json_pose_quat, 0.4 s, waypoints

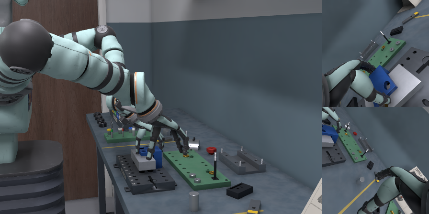R 423 -330 186, 0 0 -100, 97 26 0, 81, tips 13 -10 103, 18 89 104, 3 90 105. L 458 -1 91, 0 0 -100, -100 0 0, 67, tips 13 0 105, 20 -79 106, 5 -79 105. Base. Camera 157 -1240 500, 26 94 -20, 96 -27 -1
{"right": {"position": [0.423, -0.330, 0.186], "rotation": [0.002, 0.609, 0.793, 0.000], "gripper": 0.081, "thumb": [0.013, -0.010, 0.103], "index": [0.018, 0.089, 0.104], "middle": [0.003, 0.090, 0.105]}, "left": {"position": [0.458, -0.001, 0.091], "rotation": [0.000, 0.708, -0.706, 0.000], "gripper": 0.067, "thumb": [0.013, 0.000, 0.105], "index": [0.020, -0.079, 0.106], "middle": [0.005, -0.079, 0.105]}, "base": [0.000, 0.000, 0.000]}

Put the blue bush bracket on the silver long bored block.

{"left": {"position": [0.457, -0.001, 0.091], "rotation": [0.000, 0.705, -0.709, -0.001], "gripper": 0.074, "thumb": [0.013, 0.004, 0.104], "index": [0.020, -0.083, 0.106], "middle": [0.005, -0.084, 0.105]}}
